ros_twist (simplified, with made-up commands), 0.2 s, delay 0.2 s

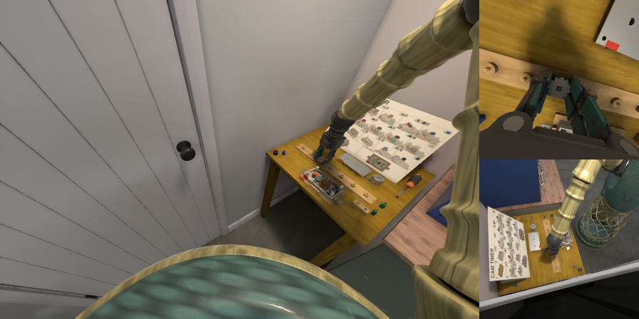R 773 -304 831, 0 0 -100, -75 -66 0, 36. Camera 130 14 1414, 69 12 -72, 17 -98 0

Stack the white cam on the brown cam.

twist: {linear: {x: -0.007, y: -0.002, z: 0.051}, angular: {x: 0.00, y: 0.00, z: 0.00}}
gripper: {position: 0.030}
